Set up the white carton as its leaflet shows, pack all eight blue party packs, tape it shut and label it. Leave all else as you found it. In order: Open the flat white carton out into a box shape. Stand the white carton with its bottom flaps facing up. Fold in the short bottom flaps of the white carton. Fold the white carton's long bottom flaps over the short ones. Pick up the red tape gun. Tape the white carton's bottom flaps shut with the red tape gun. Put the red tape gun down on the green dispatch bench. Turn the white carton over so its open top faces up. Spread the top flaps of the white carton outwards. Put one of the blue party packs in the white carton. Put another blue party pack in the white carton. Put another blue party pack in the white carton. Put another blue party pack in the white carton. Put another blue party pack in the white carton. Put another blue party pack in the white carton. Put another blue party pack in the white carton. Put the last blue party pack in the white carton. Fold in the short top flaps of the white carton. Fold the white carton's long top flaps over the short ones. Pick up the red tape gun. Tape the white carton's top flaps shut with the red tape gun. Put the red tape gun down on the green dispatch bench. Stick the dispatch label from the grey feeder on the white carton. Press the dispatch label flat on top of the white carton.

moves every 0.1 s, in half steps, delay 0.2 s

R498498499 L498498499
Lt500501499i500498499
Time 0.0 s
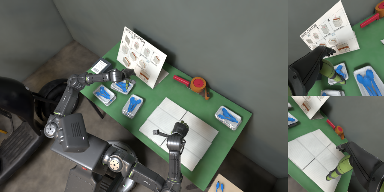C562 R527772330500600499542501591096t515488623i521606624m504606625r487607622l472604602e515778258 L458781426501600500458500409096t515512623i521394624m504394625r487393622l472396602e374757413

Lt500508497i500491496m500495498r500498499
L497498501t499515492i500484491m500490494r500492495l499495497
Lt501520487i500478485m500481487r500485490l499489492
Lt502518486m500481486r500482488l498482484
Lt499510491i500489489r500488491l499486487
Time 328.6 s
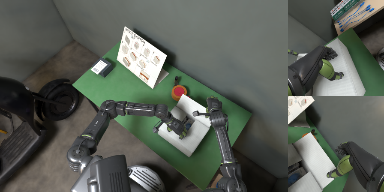C562 R577766366504599516524483596077t515497624i521590625m504589625r487590621l472593608e575732260 L527790335500600500415500552062t515492624i522415625m504415625r487414622l473412609e434749360

Lm499499501
Li498499500
Rm500499500
Rt500505500i500497500m500498499 Lm499498501
R497498501t500501500i499500500m500500499
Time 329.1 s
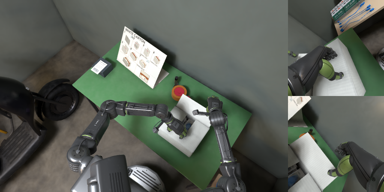C562 R577766366504599517525483595070t515503624i521588625m504588625r487589621l472591608e575732260 L527790336500600500415500552062t515492624i521415625m504415625r487414621l473412609e434749360

Rt500502500i500501500
Rm500501500
hold
Li500499500
R502510501500498500500 L495514501m500498502
R504528505 L496516500
R505552503500498500500e496516502 L496518500
R502570501
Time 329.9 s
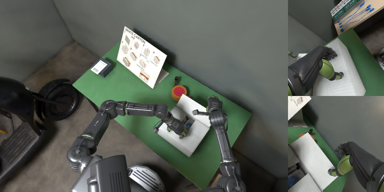C562 R577767367504599517524483595068t515505624i521589625m504589625r487589621l472591608e575732260 L527790336500600500415500552063t515492624i521414625m504415625r487414621l473412609e434749360

R493566492
R483544481
R474512466500500500500 L493518500
R463486453497500501500 Lm499497501
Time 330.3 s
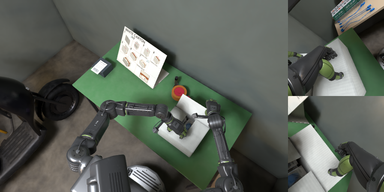C562 R577780367504599516523483596068t515505624i521589625m504589625r487589621l472591608e574737259 L527790336501600500415501552062t515492624i521415625m504415625r487414621l473412609e434749360

R458472450
R460474453496500502500i500498500 Lm499496501
R462482457495498501500 Lm499496502
R464488458495498501500i500495501e509488477 Lt499500501
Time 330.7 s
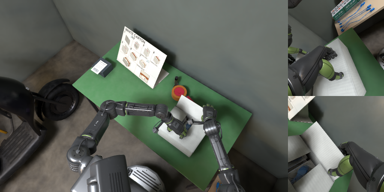C562 R571779358505599516524483596070t515505624i521592625m504589625r487589621l472591608e576738252 L527790336501600500415501552062t515492624i521415625m504415625r487414621l473412609e433749360

R466494459495498501500
R468496463495500501500i501495501
R471500467495500501500t500504500i500496500m500499500r500494500l500494501 Li500499500
R475502471495500501500t500508500i500494500m500498500
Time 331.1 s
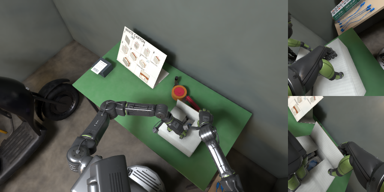C562 R563775349504599514523485596069t515505624i521591625m504589625r487589621l472591608e578736246 L527790336501600500415501552062t515492625i521414625m504415625r487414621l473412609e434749360

R475506476495498501500t500508500 Lt500499499i500502500m500499500
R475510479495498501500t500506500m500498500 Lt500494499i500504500m500501500
R477514480492500502500t500502500 Lt500493499i500505500m500502500
R477516480492500502500 Li500504500
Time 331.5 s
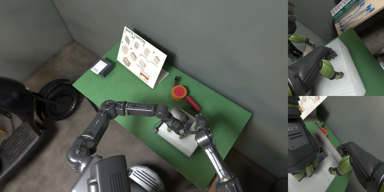C562 R558776343503599510524489597062t516512624i520590625m504587625r487584621l473585609e579736243 L527790336500600500415500552062t515492625i521414625m504415625r487414621l473412609e434749360

R478522482491498504500 Lt500496500i500503500m500501500
R480528486491498504500 Lt500499500i500502500m500500501
R483532490490500501500
R485534494490500501500 Lt500501500i500501500
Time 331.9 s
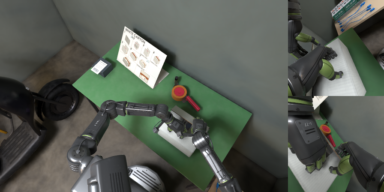C562 R554780339501600505524495597059t516514624i520590625m504586625r487584621l473585609e579737242 L527790336501600500415500552059t515489624i521415625m504416625r487414621l473412609e434749360

R488538497491498504500t500504499i501492500m500496500r500495500l500496500
R491542499492498502500t500506499m500495500e497508510 Lm500499500
R495524501495498501500t500505500i501493500r500499500l500499500 L491506499t500502501i500500501r500499500l500499500
R498486503t499496500i501496500l500502500 L489486496t500505501i500497501m499495501r500496500l500497499
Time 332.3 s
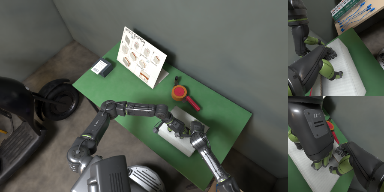C562 R552788337500600499524501597054t516516624i520585625m504584625r487581621l473583610e578740244 L527790336501600500415500552059t515489624i521415625m505416625r487414621l473412609e434749360

R503450506497500501500 L487456490t500509501i500494501m500493501r500494500l500494498
R507424511 L484424484t500508500i500493500m500493501r500493500l500495498e502460513
R512410516i501498500 L483408478m500494500e501452514
R514404520 L481402477m500498500e505452512
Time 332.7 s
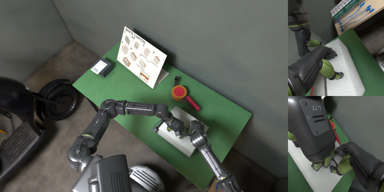C562 R552785338499600497524503597052t515515624i521582625m504581625r487581621l473584610e578738245 L526786335499600501414499552067t515494625i521412626m504412625r487411621l473411609e434747361

R512414519i500499500 L482416480e504458509
R510436515 L486436485
R506462510i499501500 L492462490
R501482503 L494484494
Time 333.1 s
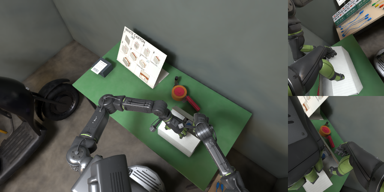C562 R555766342499600497524503597053t515513624i522580625m504581625r487582621l473584609e579729249 L523767331499600501415498552077t515499625i521407626m504407625r487406621l473407608e434737364

hold
hold
L497498501
R498486499503502502500t500488500i500512500m500512500r500512500l500507499 L497498512500496500500t500513499i500491500m500487500r500487500l500493497
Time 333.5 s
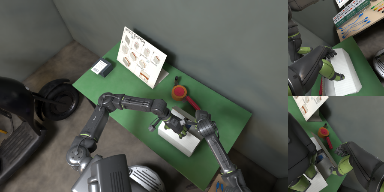C562 R556761343499600497524504597053t515513624i521581625m504581625r487582621l473584609e578727251 L522763330498600501415498552077t515499625i521407626m504407625r487406621l473407608e434735364

R498462499508502507500t500478500i500523499m500523500r500523500l500517495 L495500532500486500500t500522494i500476492m500478495r501478495l499480488
R499430497514504515500t500469495i500532493m500533494r500527497l500525488 L493502559501476498500t502525489i500476489m500476491r501475491l499476484
R500402496519508523500t501470491i500536483m500532488r500535485l497532477 L492504586501466498500t502518491
R502382497522508529500t499472484i500524485m500527485 L491506603498458499500t501510494i500491493m500490494r500491494
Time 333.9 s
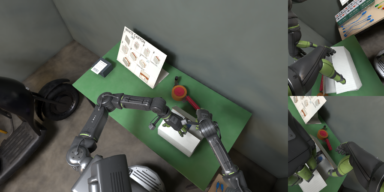C562 R556756343495600501525501597085t515498624i521598625m504597625r487598622l473596607e579726250 L522763335498600501411498546096t515515622i521391623m504391624r487390619l473396602e433734365

R502374497524508535500i500514489m500516489e507472481 L492508613500452500500t497505497i500495496m500495497
R505372496523508536500t499489490i500506494m500509493r500508493 L491514618501450498500t497502498l499497498
R503372495522506538500t500491493i500504497l499504496 L491522615501450498500t499500499e476498505
R503372495521504540500l499504496 L490532612501450498500
